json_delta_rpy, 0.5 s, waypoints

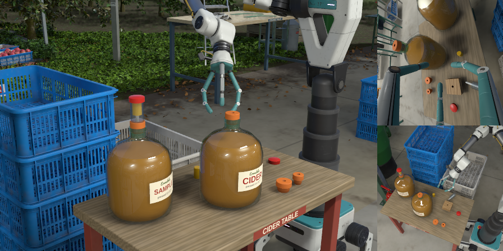R 526 -52 225, 44 46 -77, -53 -55 -64, 68, tips 0 -41 200, 35 20 199, -35 20 199. Camera 1658 1057 691, -63 -71 -32, -75 66 0

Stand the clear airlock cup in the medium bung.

{"arm": {"position": {"x": -69.9, "y": -76.0, "z": -128.7}, "rotation": {"roll": 1.8, "pitch": -1.6, "yaw": 21.8}, "thumb": {"thumb_x": 0.0, "thumb_y": -0.1, "thumb_z": -0.6}, "index": {"index_x": -0.1, "index_y": 0.0, "index_z": 0.0}, "middle": {"middle_x": -0.5, "middle_y": -0.2, "middle_z": -0.2}}}
